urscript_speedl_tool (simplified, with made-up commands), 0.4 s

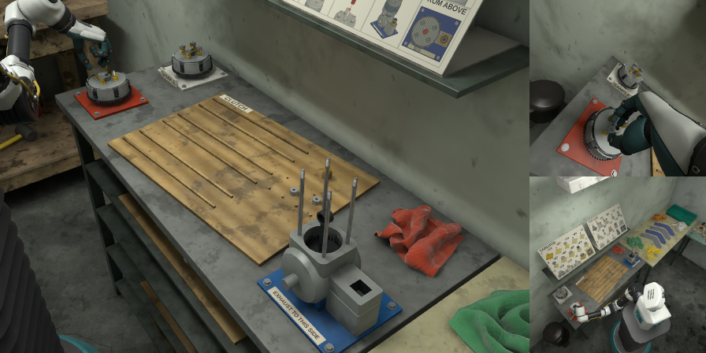R -458 647 1335, 0 100 0, 80 0 60, 19, tips 15 30 125, 23 63 125, 6 64 125, -10 40 66, -21 39 60. Base. Camera 759, 0 61 79, 100 0 0

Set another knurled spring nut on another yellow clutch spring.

speedl(in_tool([0.002, 0.000, -0.011, 0.00, 0.00, 0.00]), a=5)
rq_move(204)
set_thumb([0.000, 0.000, 0.000])
set_index([0.000, 0.000, 0.000])
set_middle([0.000, 0.000, 0.000])
set_ring([0.000, 0.000, 0.000])
set_little([0.000, 0.000, 0.000])
set_base([0.000, 0.000, 0.000])
